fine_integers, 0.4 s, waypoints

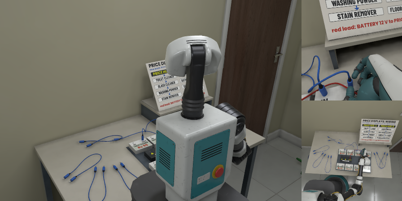R 577 -427 41, 41 53 -74, 85 -52 10, 9, tips 17 30 106, 18 64 107, 6 44 73, -10 40 65, -22 40 57. Base. Camera -557 527 899, 75 -51 -42, -56 -83 2
57698,-42695,4086,-23337,-13619,-9683,878,1730,3005,10628,1762,6402,10744,629,4365,7316,-969,4024,6470,-2175,3952,5684,0,0,0

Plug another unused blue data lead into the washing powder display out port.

57502,-42926,4490,-23333,-13620,-9681,943,1764,3003,10634,1733,6524,10804,625,4372,7388,-968,4024,6570,-2133,3980,5885,-2,0,1
